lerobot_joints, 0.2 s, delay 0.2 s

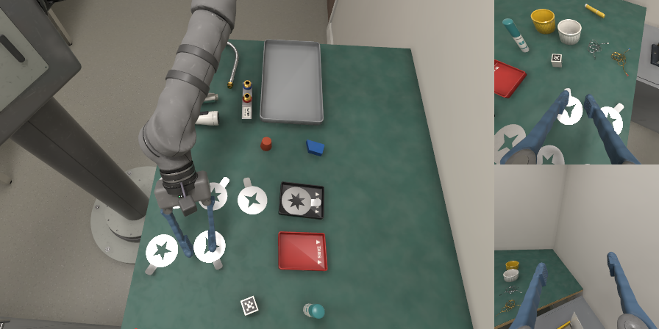R joints -15 57 74 139 -141 86 -26, 396 -538 440, 98 -17 -7, -13 -90 41, 124. L joints 98 24 -111 107 -135 49 40, 574 -59 76, 45 -46 -76, -74 -67 -3, 33. Camera 714 -104 716, -21 37 -91, 87 49 0
{"right_j1.pos": -15.1, "right_j2.pos": 57.2, "right_j3.pos": 73.9, "right_j4.pos": 139.4, "right_j5.pos": -140.9, "right_j6.pos": 86.3, "right_j7.pos": -26.5, "right_grip.pos": 100, "left_j1.pos": 97.9, "left_j2.pos": 24.1, "left_j3.pos": -110.7, "left_j4.pos": 107.1, "left_j5.pos": -135.0, "left_j6.pos": 48.8, "left_j7.pos": 40.1, "left_grip.pos": 26}

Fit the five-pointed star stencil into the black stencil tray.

{"right_j1.pos": -15.1, "right_j2.pos": 57.2, "right_j3.pos": 73.9, "right_j4.pos": 139.4, "right_j5.pos": -140.9, "right_j6.pos": 86.2, "right_j7.pos": -26.5, "right_grip.pos": 100, "left_j1.pos": 96.5, "left_j2.pos": 18.5, "left_j3.pos": -110.7, "left_j4.pos": 103.7, "left_j5.pos": -116.4, "left_j6.pos": 39.1, "left_j7.pos": 16.3, "left_grip.pos": 26}
